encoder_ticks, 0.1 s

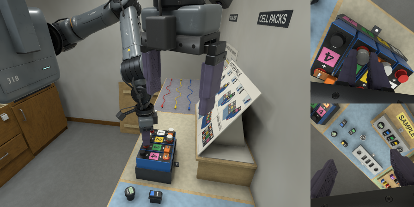R joints 133 13 -138 61 -79 55 -111, 603 -217 453, 2 6 -100, 85 -53 -2, 94. L joints 113 2 -137 97 -42 18 -156, 470 44 131, 0 0 -100, -37 93 0, 22. Torso joints 774. Base. Camera 621 -468 563, -19 87 -45, 98 20 -2
3562,2190,481,2745,1151,2673,784,94,3337,2076,490,3155,1567,2253,279,22,774,0,0,2048

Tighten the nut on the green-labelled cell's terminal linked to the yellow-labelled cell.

3562,2190,481,2745,1151,2673,784,94,3339,2075,489,3156,1568,2254,273,32,774,0,0,2048
